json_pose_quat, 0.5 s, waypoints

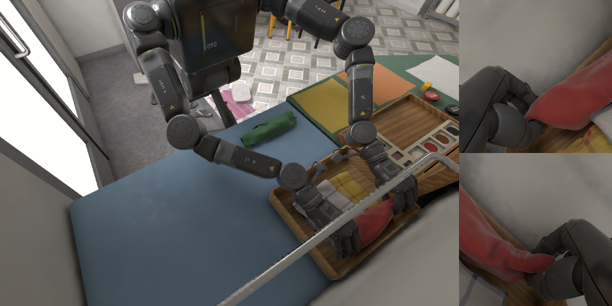R 760 -50 60, 60 0 -80, 79 19 58, 0, tips 15 42 123, 22 56 126, 4 56 125, -13 50 122, -28 52 109. L 762 143 62, 60 0 -80, -79 19 -59, 0, tips 16 -41 123, 21 -56 125, 4 -55 125, -13 -51 122, -28 -53 109. Base. Camera 719 -355 663, -50 29 -82, 53 85 -2
{"right": {"position": [0.760, -0.050, 0.060], "rotation": [0.243, 0.605, 0.732, 0.198], "gripper": 0.000, "thumb": [0.015, 0.042, 0.123], "index": [0.022, 0.056, 0.126], "middle": [0.004, 0.056, 0.125], "ring": [-0.013, 0.050, 0.122], "little": [-0.028, 0.052, 0.109]}, "left": {"position": [0.762, 0.143, 0.062], "rotation": [0.241, -0.604, 0.733, -0.201], "gripper": 0.000, "thumb": [0.016, -0.041, 0.123], "index": [0.021, -0.056, 0.125], "middle": [0.004, -0.055, 0.125], "ring": [-0.013, -0.051, 0.122], "little": [-0.028, -0.053, 0.109]}, "base": [0.000, 0.000, 0.000]}

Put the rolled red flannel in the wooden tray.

{"right": {"position": [0.756, -0.049, 0.046], "rotation": [0.222, 0.611, 0.738, 0.182], "thumb": [0.017, 0.049, 0.121], "index": [0.021, 0.050, 0.123], "middle": [0.004, 0.053, 0.124]}, "left": {"position": [0.758, 0.142, 0.047], "rotation": [0.222, -0.609, 0.738, -0.185], "thumb": [0.016, -0.048, 0.121], "index": [0.021, -0.052, 0.124], "middle": [0.004, -0.052, 0.124]}}
